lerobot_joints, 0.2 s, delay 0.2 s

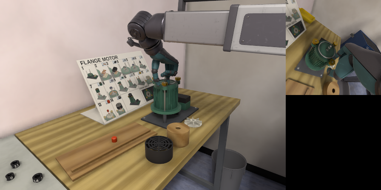R joints -2 94 139 -35 -103 102, 654 -88 1006, 1 2 -100, -27 -96 -3, 15, tips 15 25 121, 15 74 123, 7 36 87, -9 32 78, -18 32 70. Torso joints 667. Base. Camera 296 501 1194, 58 -74 -33, -80 -60 -4
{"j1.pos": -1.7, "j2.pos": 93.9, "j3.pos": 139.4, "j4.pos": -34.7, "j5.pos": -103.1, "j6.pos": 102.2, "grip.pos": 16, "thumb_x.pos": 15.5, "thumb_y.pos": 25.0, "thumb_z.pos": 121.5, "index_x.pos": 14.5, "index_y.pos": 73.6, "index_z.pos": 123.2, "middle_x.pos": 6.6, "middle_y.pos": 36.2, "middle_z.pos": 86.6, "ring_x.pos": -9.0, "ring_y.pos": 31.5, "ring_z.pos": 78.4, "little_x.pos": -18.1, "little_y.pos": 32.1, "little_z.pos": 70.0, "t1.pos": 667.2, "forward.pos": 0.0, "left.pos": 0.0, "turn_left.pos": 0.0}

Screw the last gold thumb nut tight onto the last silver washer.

{"j1.pos": -2.4, "j2.pos": 93.9, "j3.pos": 131.4, "j4.pos": -34.5, "j5.pos": -103.6, "j6.pos": 102.8, "grip.pos": 0, "thumb_x.pos": 15.5, "thumb_y.pos": 25.0, "thumb_z.pos": 121.4, "index_x.pos": 15.8, "index_y.pos": 60.2, "index_z.pos": 121.2, "middle_x.pos": 6.5, "middle_y.pos": 36.1, "middle_z.pos": 86.2, "ring_x.pos": -9.0, "ring_y.pos": 31.3, "ring_z.pos": 77.2, "little_x.pos": -17.8, "little_y.pos": 32.3, "little_z.pos": 70.4, "t1.pos": 667.2, "forward.pos": 0.1, "left.pos": -0.1, "turn_left.pos": 0.0}
